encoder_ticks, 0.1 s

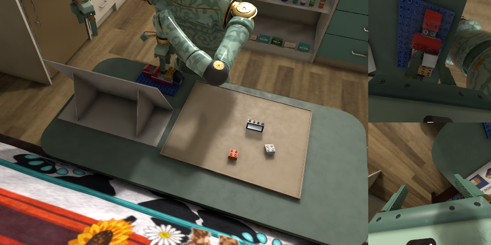R joints 139 74 -90 124 -120 134 -157, 455 -332 183, 0 0 -100, 35 94 0, 110. L joints 105 12 -77 126 137 -131 -100, 385 8 73, 0 0 -100, -99 -15 0, 42. Torso joints 90. Base. Camera 1272 590 957, -56 -31 -77, -50 87 2
3627,2889,1024,3456,680,3576,261,110,3239,2179,1168,3487,3603,560,911,42,90,0,0,2048

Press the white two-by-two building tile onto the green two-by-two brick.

3626,2888,1023,3455,680,3575,261,110,3256,2181,1174,3486,3620,564,910,42,90,0,0,2048
